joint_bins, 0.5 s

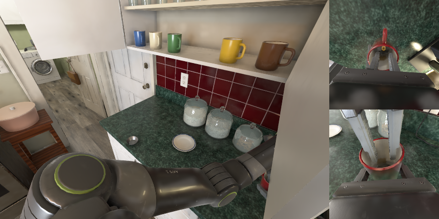R joints 20 -7 89 27 -58 -43, 642 -54 85, 68 52 -52, 65 -75 9, 75. L joints 60 -15 49 6 -100 67, 641 -51 137, 3 -15 -99, 64 -75 14, 25. Torso joints 861. Camera 123 60 678, 61 57 -55, 68 -73 0

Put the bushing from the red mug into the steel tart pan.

128 128 128 128 128 128 151 126 126 94 126 164 125 57 128
